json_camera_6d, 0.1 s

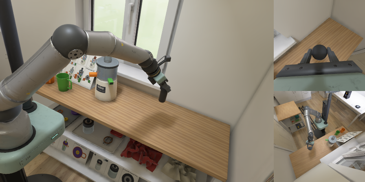R 149 -23 972, 51 54 66, 38 55 -74, 52. Camera 749, 14 -83 -54
{"arm": {"position": [0.149, -0.023, 0.972], "rotation": [0.768, -0.637, -0.074, 0.383, 0.548, -0.744], "gripper": 0.052}}

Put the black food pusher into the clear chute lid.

{"arm": {"position": [0.118, -0.067, 0.972], "rotation": [0.745, -0.666, -0.038, 0.452, 0.546, -0.706], "gripper": 0.042}}
